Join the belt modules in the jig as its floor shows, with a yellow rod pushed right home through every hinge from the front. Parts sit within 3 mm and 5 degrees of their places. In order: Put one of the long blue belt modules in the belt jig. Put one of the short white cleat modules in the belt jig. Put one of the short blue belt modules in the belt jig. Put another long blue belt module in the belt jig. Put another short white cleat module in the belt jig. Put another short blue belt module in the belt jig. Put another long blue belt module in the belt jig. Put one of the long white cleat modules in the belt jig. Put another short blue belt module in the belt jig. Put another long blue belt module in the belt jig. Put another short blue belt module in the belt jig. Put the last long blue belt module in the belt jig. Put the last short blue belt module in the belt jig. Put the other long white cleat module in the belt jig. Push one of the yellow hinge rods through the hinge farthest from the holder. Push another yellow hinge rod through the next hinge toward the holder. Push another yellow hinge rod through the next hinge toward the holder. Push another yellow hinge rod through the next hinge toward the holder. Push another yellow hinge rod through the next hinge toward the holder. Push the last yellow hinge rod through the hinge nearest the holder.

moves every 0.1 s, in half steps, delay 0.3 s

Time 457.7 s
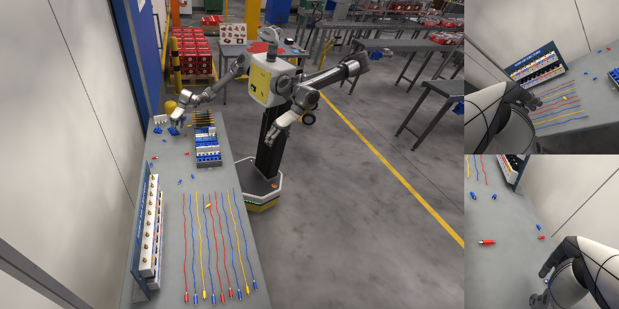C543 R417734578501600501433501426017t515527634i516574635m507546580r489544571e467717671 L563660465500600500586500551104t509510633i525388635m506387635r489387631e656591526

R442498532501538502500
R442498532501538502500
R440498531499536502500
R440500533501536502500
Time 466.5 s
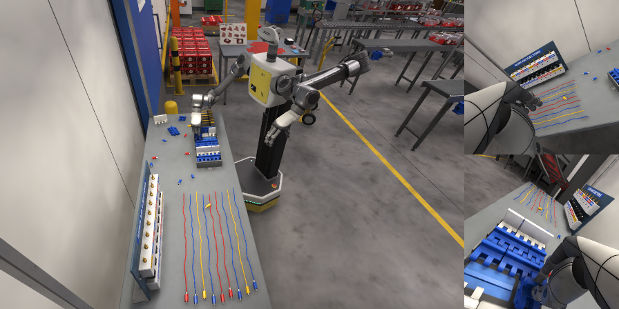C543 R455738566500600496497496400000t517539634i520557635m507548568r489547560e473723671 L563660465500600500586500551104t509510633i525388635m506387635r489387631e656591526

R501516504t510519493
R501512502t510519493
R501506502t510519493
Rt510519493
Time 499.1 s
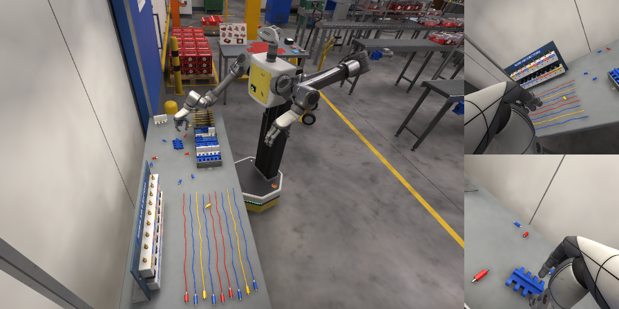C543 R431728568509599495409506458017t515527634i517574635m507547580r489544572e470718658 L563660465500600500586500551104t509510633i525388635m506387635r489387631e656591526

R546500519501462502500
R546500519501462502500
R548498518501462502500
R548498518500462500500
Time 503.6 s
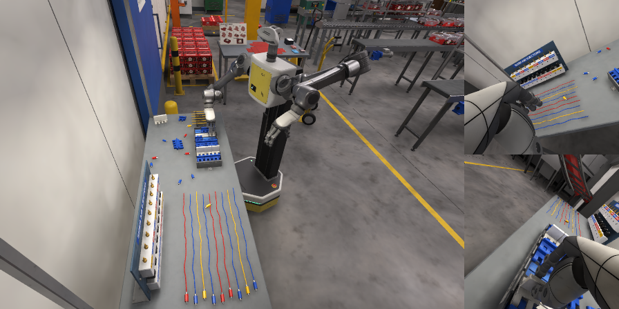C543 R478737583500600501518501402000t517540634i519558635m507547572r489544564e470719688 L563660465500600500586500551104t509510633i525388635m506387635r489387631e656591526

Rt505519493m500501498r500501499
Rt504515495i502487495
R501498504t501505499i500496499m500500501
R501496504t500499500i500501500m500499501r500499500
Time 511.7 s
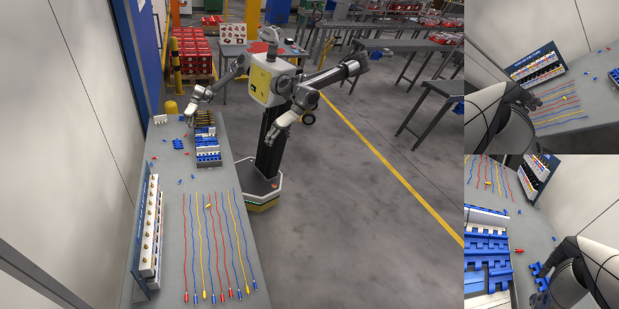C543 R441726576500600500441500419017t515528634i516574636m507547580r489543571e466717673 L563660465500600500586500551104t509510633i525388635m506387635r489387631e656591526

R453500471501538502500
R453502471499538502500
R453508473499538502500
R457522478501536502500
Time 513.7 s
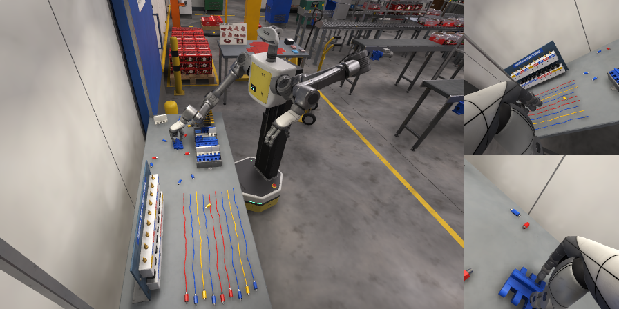C543 R418751562500600500405500468010t515531635i517568636m507547580r489543571e473719652 L563660465500600500586500551104t509510633i525388635m506387635r489387631e656590526

Rt501505500i501493500
Rt501505500i500498500
Rt500502500i500496499
Rt501508497i502491496m500500499r500500499
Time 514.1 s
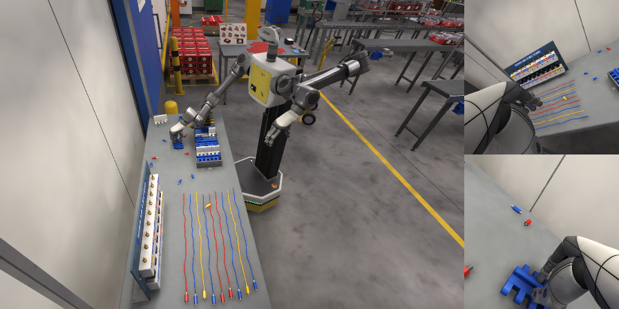C543 R418753562500600500405500468001t516537635i517562636m507547580r489543571e473720653 L563660465500600500586500551104t509510633i525388635m506387635r489387631e656590526

Rt501507497m500500497r500500497
Rt501509497i502490497
R502496501t501510497i501489497m500500497r500500497
R503472503t501511497i501488497m500500497r500501497
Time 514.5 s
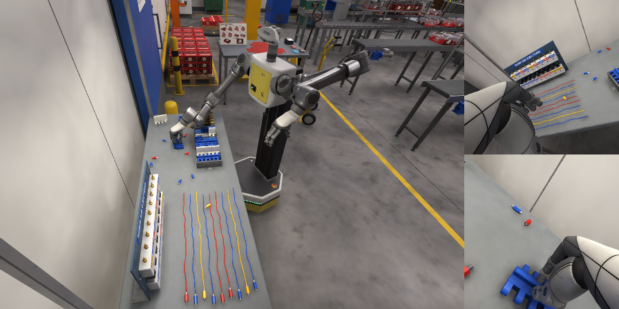C543 R418753562500600500405500468000t517539634i518559635m507547578r489543570e473720653 L563660465500600500586500551104t509510633i525388635m506387635r489387631e656590526

R503442503t501513496i501488496m500500497
R505410505500496500500t501514496i502487495m500500497r500501498e474476495
R514394505500490500500t502515495i503486494m500500497r500501498e467470494
R524394506500482500500t502516495i503485494r500501498e470472498
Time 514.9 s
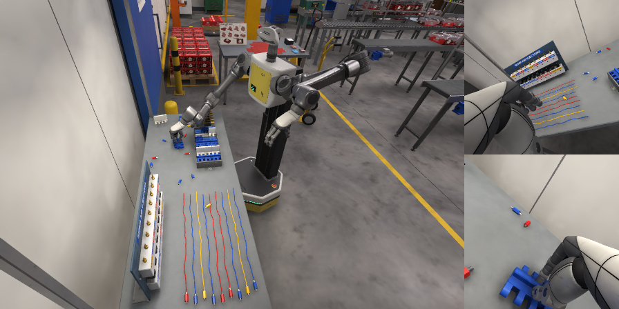C543 R418748562500600500405500468000t517539634i518558636m507547574r489544566e472719652 L563660465500600500586500551104t509510633i525388635m506387635r489387631e656590526

R537406507500474500500t502517494i503484493m500501498r500501498e476476504
R546434508500468500500t502518494i502483493m500501498r500500498
R552464509500464500500t502519493i502482492r500500498
R555486510500462500500t503520493i503481492m500500498
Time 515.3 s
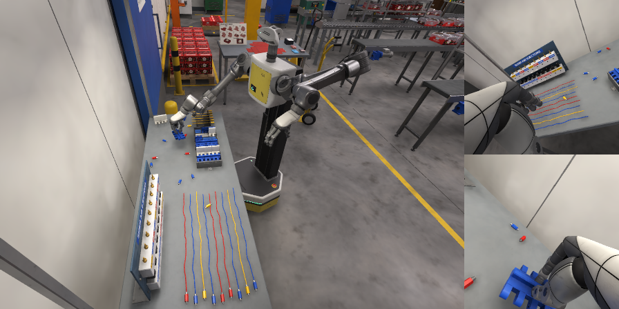C543 R423727563499600499410499457000t517539634i519558636m507548571r489546564e467714653 L563660465500600500586500551104t509510633i525388635m506387635r489387631e656591527

R555494510500462500500t503521492r500501499
R555498510499462498500t503521492m500500498r500501499
R555500510499460498500t503521492i504480491
R555500510500460500500t503520492
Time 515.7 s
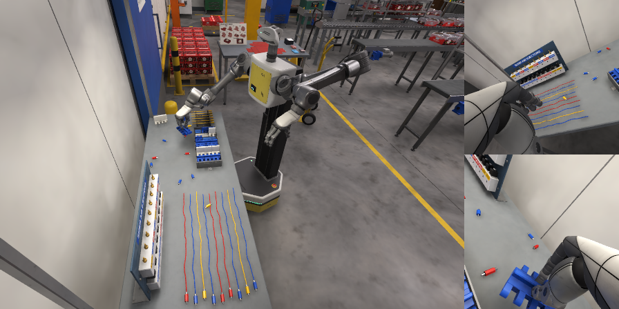C543 R434722564498600499425498434000t517540634i518558636m507548569r489546562e466715659 L563660465500600500586500550104t509510633i525388635m506387635r489387631e656591526

R556498510500460500500t503520492
R556498510499460498500t503520493
R556500510499462498500t503520493r500500499
R555500510499462498500t503520493
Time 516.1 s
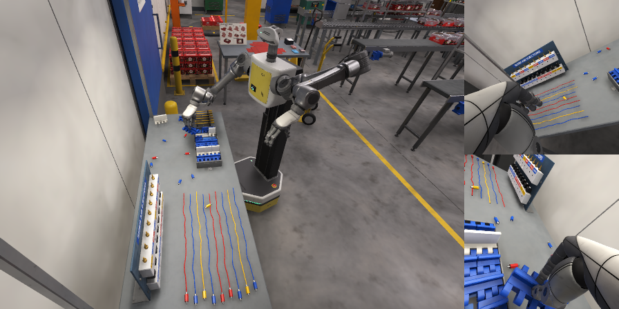C543 R446722566498600499446498416000t517540634i518558635m507548568r489547561e466716665 L563660465500600500586500551104t509510633i525388635m506387635r489387631e656591526

R555500510499462498500t503520493i504480492
R554498508499460498500t503520493
R555498510499460498500t503521492
R555498510499462498500t503521492i504480491
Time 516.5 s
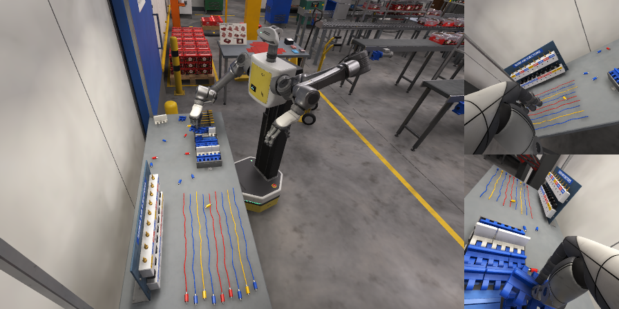C543 R457723567499600498472498404000t517539634i518558636m507548568r489547560e466716669 L563660465500600500586500551104t509510633i525388635m506387635r489387631e656591526

R555500510498462499500t503521492
R550508509498464499500t503520492
R544518509499470498500t503520492
R529534507500480500500t503520492
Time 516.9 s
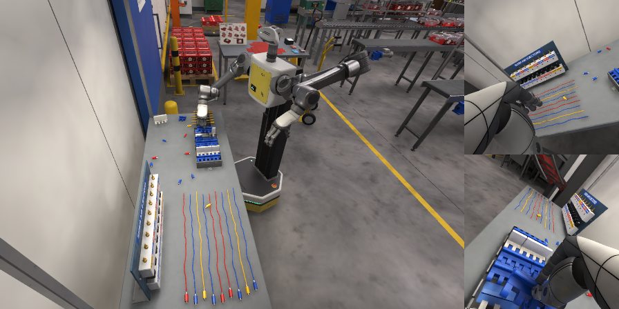C543 R469723569500600497500497400000t517539634i518558636m507548568r489546560e464715672 L563660465500600500586500551104t509510633i525388635m506387635r489387631e656591526

R513548503500490500500t503520493
R503554503t503520493
R501548502t503520493
R501528504t503521493
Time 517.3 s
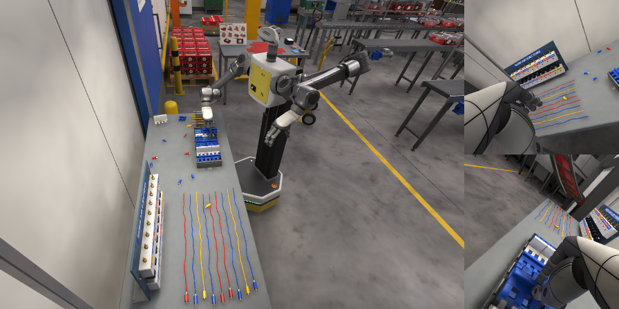C543 R475730570500600497516497401000t517539634i518557636m507548568r489546560e466717675 L563660465500600500586500551104t509510633i525388635m506387635r489387631e656591526

R501508504t503521493
Rt503521493
Rt503520492
R501498502t503520492
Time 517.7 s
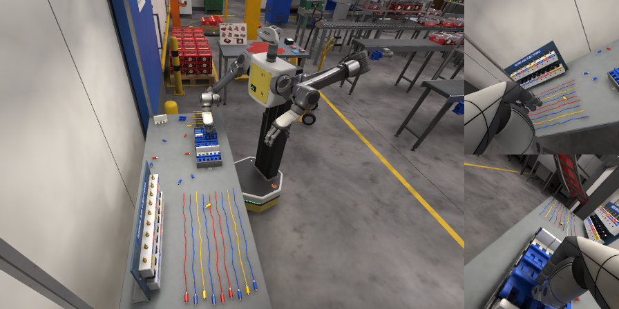C543 R475737570500600497516497401000t517539635i518557636m507548568r489546560e469719677 L563660465500600500586500551104t509510633i525388635m506387635r489387631e656591526

R496498499501504498500t503520492
R491498498503506495500t503520492
R493500498t503520493
R498502501t503520493
R501506504500502500500t503520493
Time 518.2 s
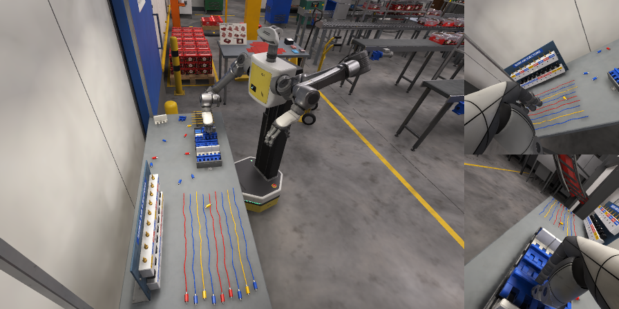C543 R475737569502600498514498401000t517539634i518558636m507548568r489546560e469719676 L563660465500600500586500551104t509510633i525388635m506387635r489387631e656591526

R501508504t503520493
R501512504t503520493
R501514502t503520493
R501516502t503520493
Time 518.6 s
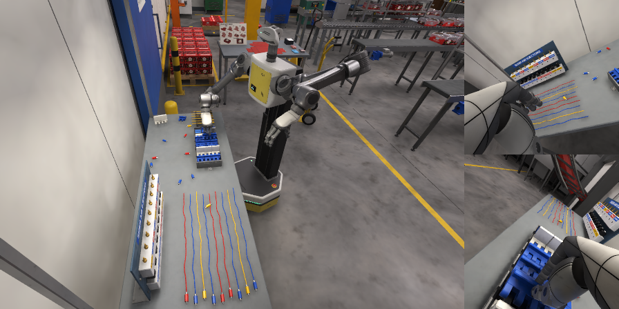C543 R474738569503600499513499401000t517539634i518557636m507548568r489546560e469719676 L563660465500600500586500551104t509510633i525388635m506387635r489387631e656591526

R501512502t503520493
R501506504t503520492
hold
hold
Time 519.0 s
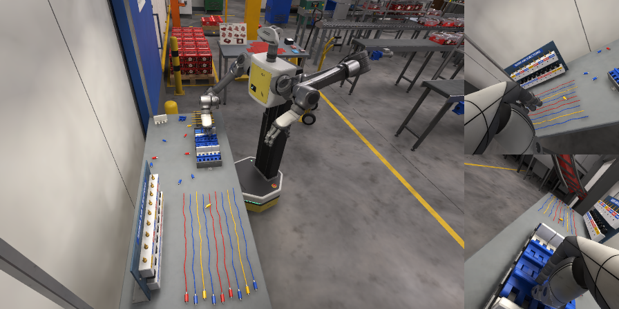C543 R474741569503600499512499401000t517539634i518557636m507548568r489546560e470721677 L563660465500600500586500551104t509510633i525388635m506387635r489387631e656591526

hold
Rt502510497i502490496
Rt500500501i500499500
R501496502t500499500i500501500
hold
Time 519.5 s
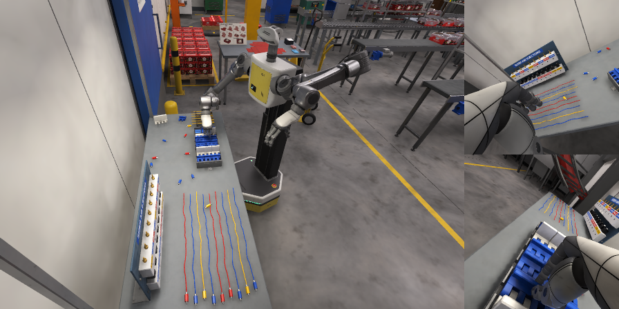C543 R474742569503600499512499401000t517539634i518558636m507548568r489546560e471721677 L563660465500600500586500551104t509510633i525388635m506387635r489387631e656591526

Rt500500499i500500499
R501496504t500499500i500501500
R501484504t499496500i499505500m500500501r500500501
R501468504t499492499i498512499m500500502r500498505
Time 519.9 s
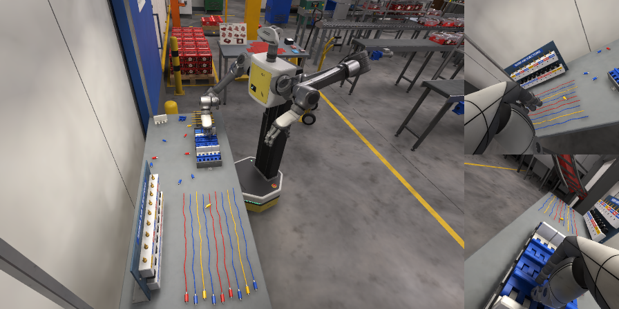C543 R474742569503600499512499401001t516537635i518559636m507548568r489546560e471721677 L563660465500600500586500551104t509510633i525388635m506387635r489387631e656591526

R498450507t499491500i499513500m500499507r500497507
R491440513t499493500m500499505r500497507
R477446531500502500500t500497500m500497505r500499506
R465460547500504500500m500498504
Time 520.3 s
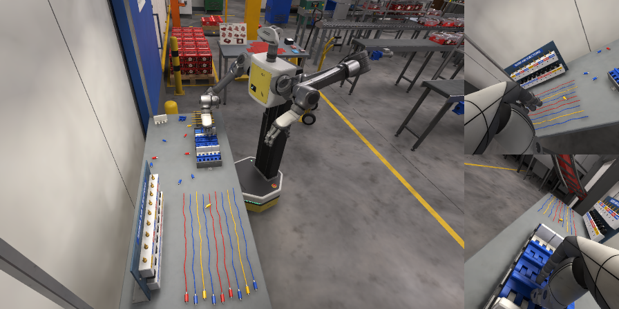C543 R474737569502600499513498401010t515531634i517567635m507548570r489545563e468718676 L563660465500600500586500551104t509510633i525388635m506387635r489387631e656591526

R450478567502506499500t500501500m500499504
R437490581502506499500r500500501e493482574
R432496587500506500500m500501502
R432498587500506500500
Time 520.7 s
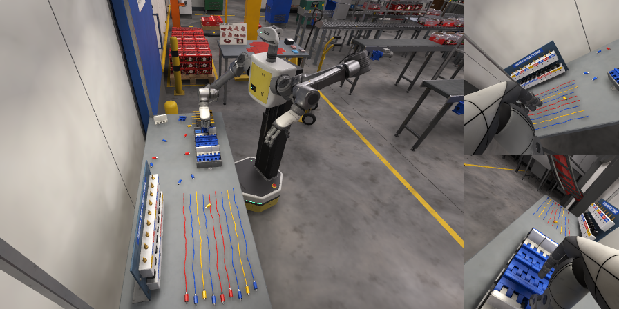C543 R468727576502600499510498401016t515527634i517574636m507545577r489543570e464713684 L563661465500600500586500550104t509510633i525388635m506387635r489387631e656591526

R432498587501508502500
R430498587502508501500m500501501
R430500587502508501500
R431500589502508501500m500501501e514472567
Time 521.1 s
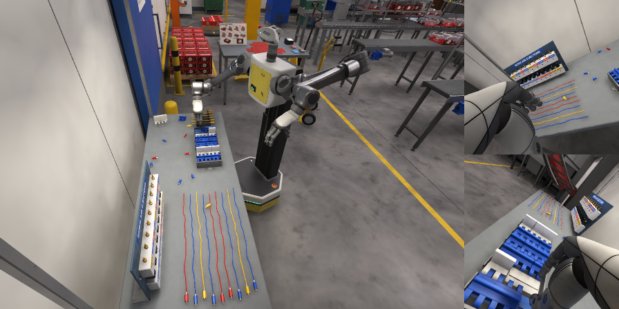C543 R454726594502600498506498400016t515528634i517574636m507546579r489543571e464708702 L563660466500600500586500551104t509510633i525388635m506387635r489387631e656591526

R433500588500508500500
R432500587500506500500
R432498587502506501500
R432498587502508501500
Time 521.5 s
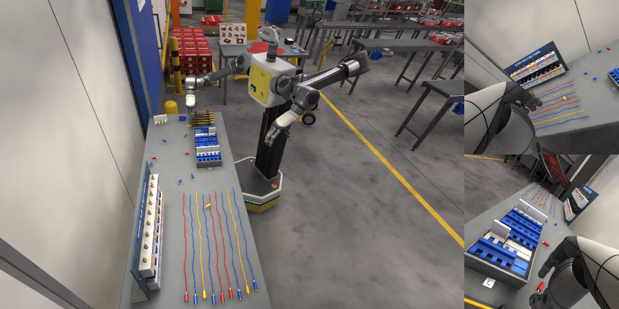C543 R439726613501600499500499400016t515528634i517574636m507547580r489543571e467702717 L563660465500600500586500550104t509510633i525388635m506387635r489387631e656591526

R433504584501508502500
R438512579501506502500
R451526565502506501500e513498517
R465540547
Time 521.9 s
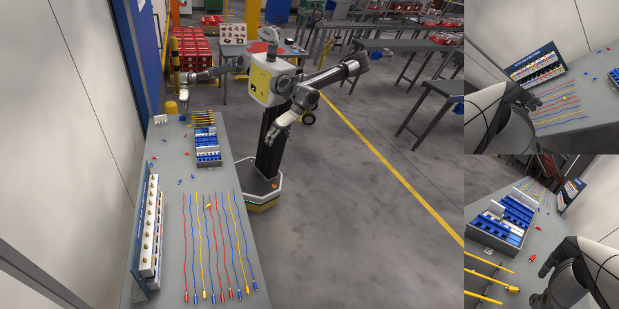C543 R424727631501600499495500400017t515528634i517574636m507547580r489543571e470695729 L563660466500600500586500550104t509510633i525388635m506387635r489387631e656591526

R482558526
R492566510
R501562504
R502550501
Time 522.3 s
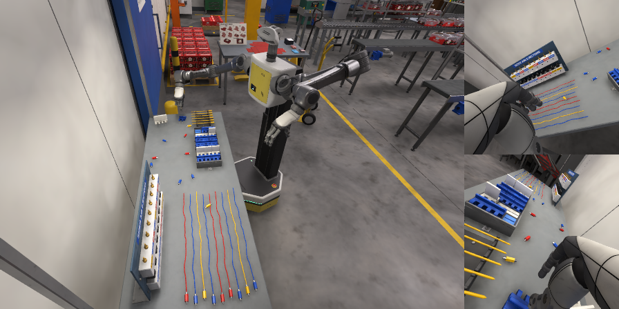C543 R414734643501600500491500400017t515528634i517574636m507547580r489543571e473696731 L563660466500600500586500551104t509510633i525388635m506387635r489387631e656591526

R502528501
hold
hold
R502498499
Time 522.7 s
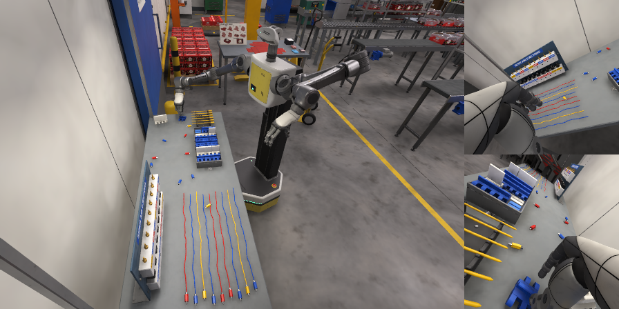C543 R413746644501600500491500400017t515528634i517574636m507547580r489543571e475700730 L563660466500600500586500551104t509510633i525388635m506387635r489387631e656591526

hold
hold
hold
R502498499
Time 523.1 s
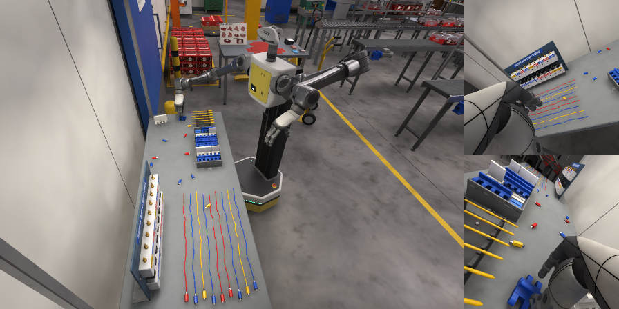C543 R414746644500600500491500400017t515528634i517574636m507547580r489543571e475700730 L563660466500600500586500551104t509510633i525388635m506387635r489387631e656591526

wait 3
R502514501500502500500t501503500i500496500
R504528501t501505500i500494500
R505532503i500494500
R503526503t501504500i500494500
R502516501t500504500i500494500
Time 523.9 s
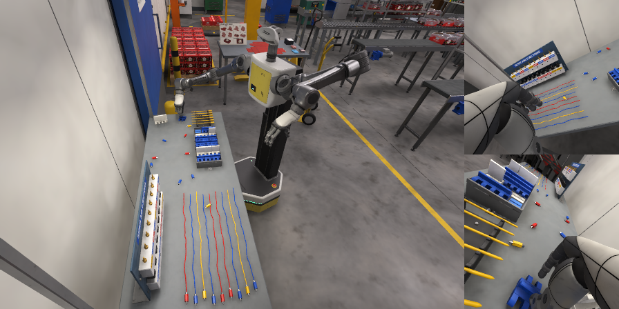C543 R414749644500600500491500400014t515529634i517572636m507547580r489543571e476702729 L563660466500600500586500551104t509510633i525388635m506387635r489387631e656591526

R502504501i501494500
Rt501504500i501493499
Rt501504500i501494500
Rt500502500i500499500
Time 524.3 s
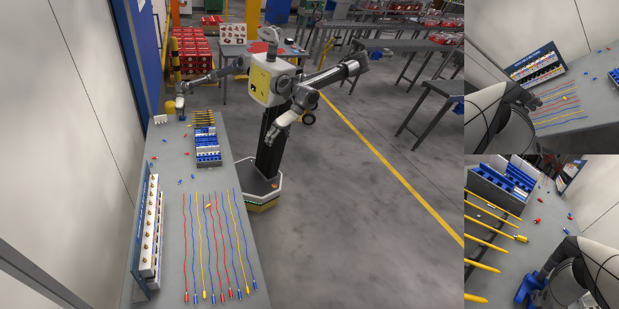C543 R414753644500600500491500400005t516535634i517564636m507547580r489543571e477703729 L563660466500600500586500551104t509510633i525388635m506387635r489387631e656591526

Rt500506498i501494497m500500499r500500499
Rt501513495i502487494m500500496r500500497
Rt501518493i503481492
R502494499t501517494i503483493m500500497r500500497
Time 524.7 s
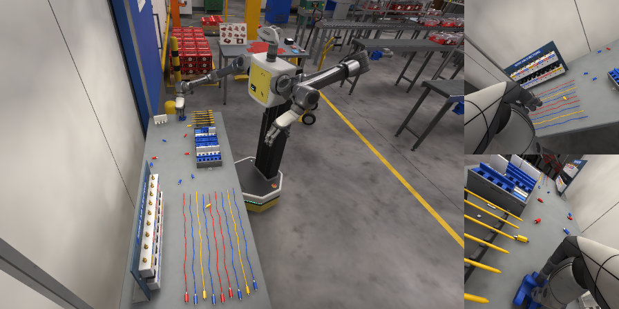C543 R414753644500600500490500400000t516537634i518560636m507547580r489543571e477703729 L563660466500600500586500551104t509510633i525388635m506387635r489387631e656591526

R502472499t501517494i503483493m500500497r500500497
R502446499t501518494m500500497r500500497
R505420497t501518494m500500497r500500497
R511404489498500501500t501518494m500500497r500501497
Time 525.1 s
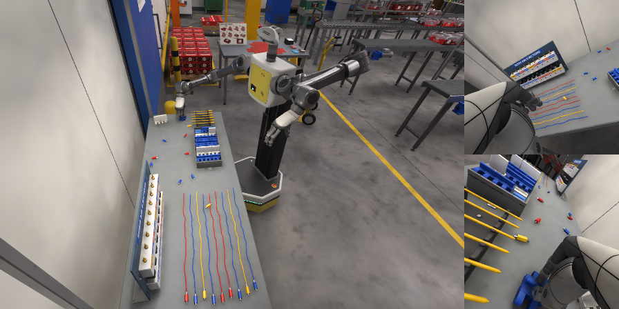C543 R414753644501600500490500400000t517539634i518557635m507547576r489543567e477702729 L563660466500600500586500551104t509510633i525388635m506387635r489387631e656591526

R519400476498498501500t501517494m500500497r500501497
R526410466500494500500t501517494m500500497
R535434453499492498500t501517493m500500497r500501498
R540454442499492498500t501517494m500501497
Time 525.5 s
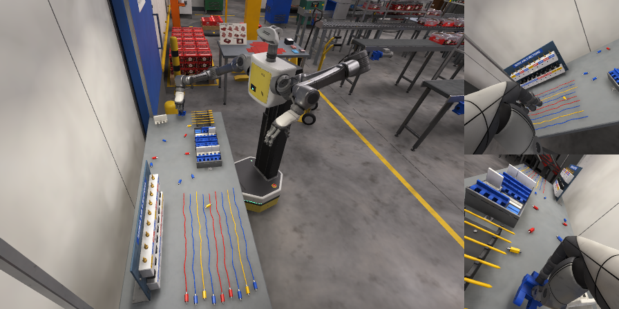C543 R415735642499600500491500400000t517539634i518558635m507547572r489544563e473695731 L563660466500600500586500551104t509510633i525388635m506387635r489387631e656591526

R549476429498492499500t501517494r500501499
R555490419498490499500t501517494r499502499e480528447
R560498416498488499500t501517494
R562498413498488501500t501517494
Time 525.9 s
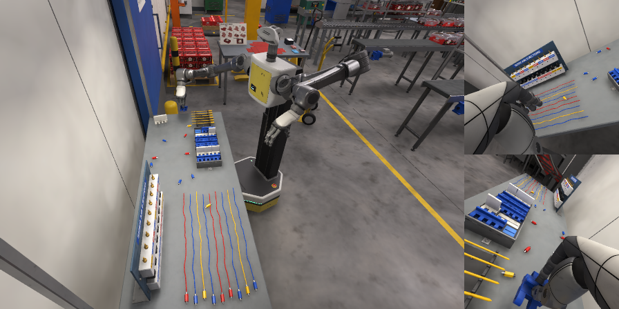C543 R423722631500600500496500400000t517539634i518558635m507548568r489545561e467693726 L563660466500600500586500551104t509510633i525388635m506387635r489387631e656591526

R562498413498488501500t501517494
R562498413498488499500t501517494
R560498416498488499500t501517494
R555502421498490499500t501517494
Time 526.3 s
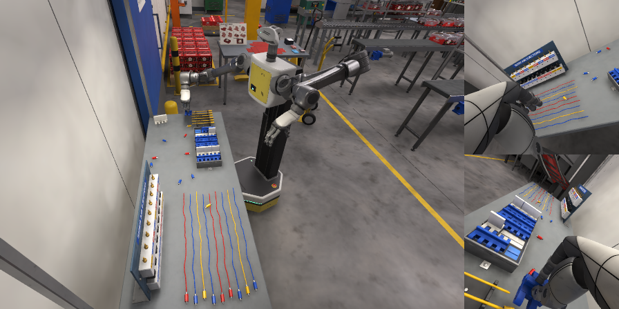C543 R435722612500600499504499400000t517539634i518558635m507548568r488547560e463699713 L563660466500600500586500551104t509510633i525388635m506387635r489387631e656591526

R544510439498492501500t501517494
R530522459498494501500t501517494e505526457
R517536479t501517494
R507548496t501517494
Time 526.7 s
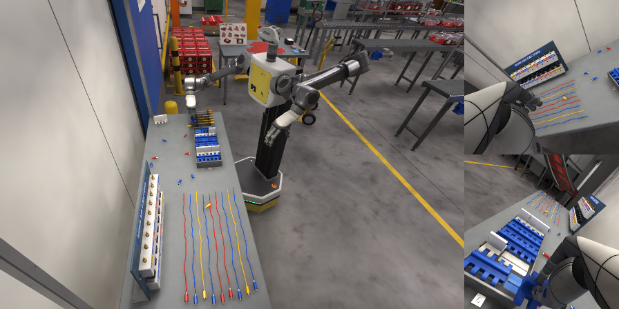C543 R447723594501600499512498401000t517539634i518558635m507549568r488547560e460704698 L563660465500600500586500551104t509510633i525388635m506387635r489387631e656591526

R501550504t501517494
R499544504500500500500t501517494
R501526502t501517494
Rt501517494
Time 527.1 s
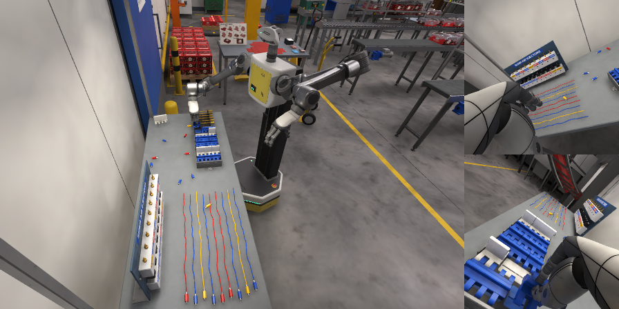C543 R450731590501600498514498401000t517539634i518558635m507549568r488547560e463709696 L563660465500600500586500551104t509510633i525388635m506387635r489387631e656591526

Rt501517494
R501498504t501517494
Rt501517494
Rt501517494
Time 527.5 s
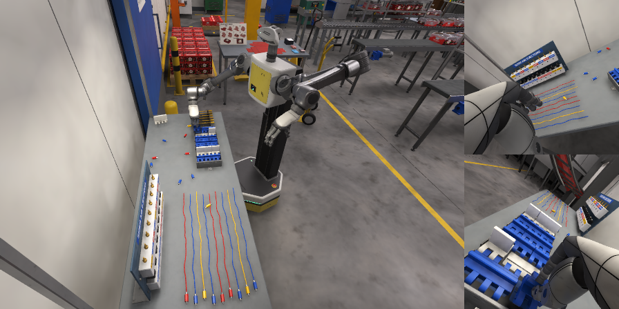C543 R450736590501600499514498401000t517539634i518558635m507549568r488547560e464711697 L563660465500600500586500551104t509510633i525388635m506387635r489387631e656591526

R499498504t501517494
Rt501517494
Rt501517494
Rt501517494
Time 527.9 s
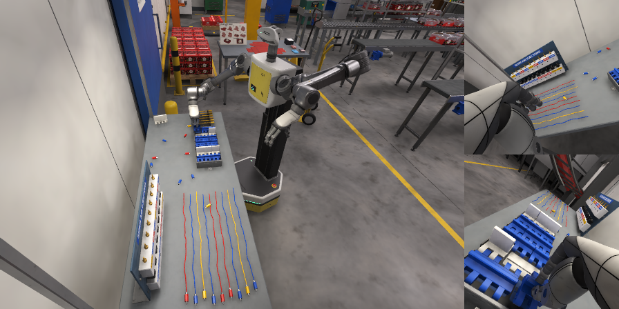C543 R450736590501600498514498401000t517539634i518558635m507549568r488547560e464710697 L563660465500600500586500551104t509510633i525388635m506387635r489387631e656591526

Rt501517494
Rt501517494
R503500503t501517494
R509504504502502499500t501517494
R511506503t501517494
R507504502t501517494
R503504503t501517494
R501508504t500517494
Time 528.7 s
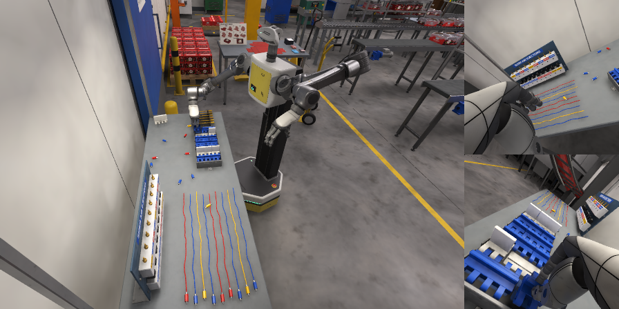C543 R451737590501600499513499401000t517539634i518558635m507548568r488547560e465711697 L563660465500600500586500551104t509510633i525388635m506387635r489387631e656591526

R501512502t500517494
R501514502t500517494
R501514504t500517494
R501514504t500517494
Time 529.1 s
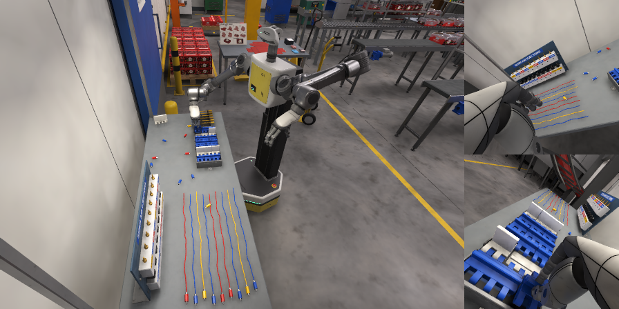C543 R451739591501600499513499401000t517539634i518558635m507548568r488547560e466712697 L563660465500600500586500551104t509510633i525388635m506387635r489387631e656591526

R501510502t500517494
R501504502t500517494
Rt500517494
Rt500518494
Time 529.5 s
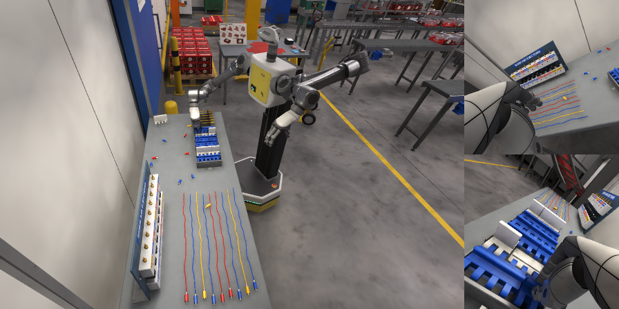C543 R451742591501600500513499401000t517539634i518558635m507548568r488547560e467713697 L563660465500600500586500551104t509510633i525388635m506387635r489387631e656591526

Rt500518494
Rt500509497i501491497
Rt500500499i500499500
R501498502t500499500i500501500
hold
Rt500500499i500501500
Rt500499500i500501500
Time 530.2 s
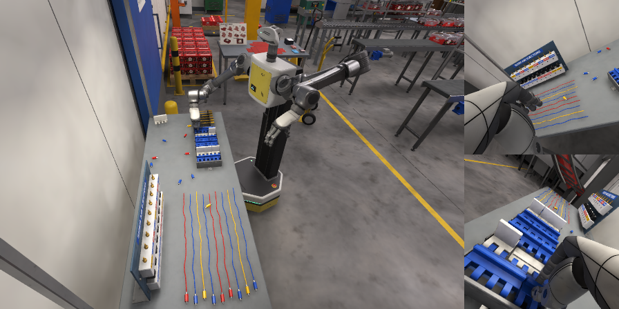C543 R451742590501600499513499401001t516537634i518559635m507548568r488547560e467713697 L563660465500600500586500551104t509510633i525388635m506387635r489387631e656591526

R501490504t499496500i499506500m500500501
R501474504t499492500i499513499m500500502r500498505
R497466505t499491500i499513500m500499508r500499505
R489470507t499494500m500499505r501499506
R472478518499496502500t500498501m499499507r501499506
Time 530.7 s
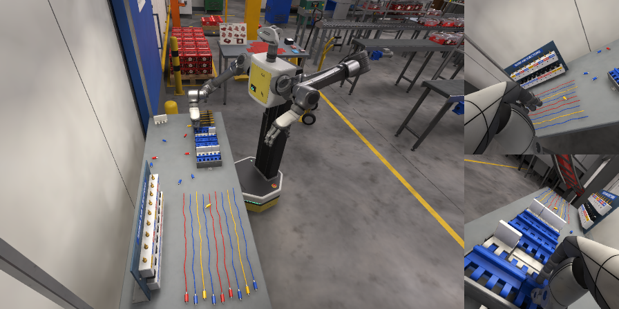C543 R451740591501600499513499401008t516533634i517565635m507548569r488546561e466712697 L563660465500600500586500551104t509510633i525388635m506387635r489387631e656591526

R446484531499494504500m499500506
R426492542500492506500r500499504e486472524
R414496550498492509500r500499502
R411498553498490509500m500500501
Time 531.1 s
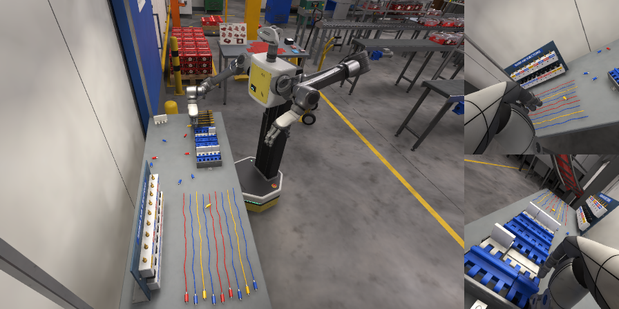C543 R445735594500600499516499401017t515527634i517574635m507547577r489544569e463707700 L563660465500600500586500551104t509510633i525388635m506387635r489387631e656591526

R408498552498490509500
R410500551498492509500
R411500553498492509500
R408498552499490511500
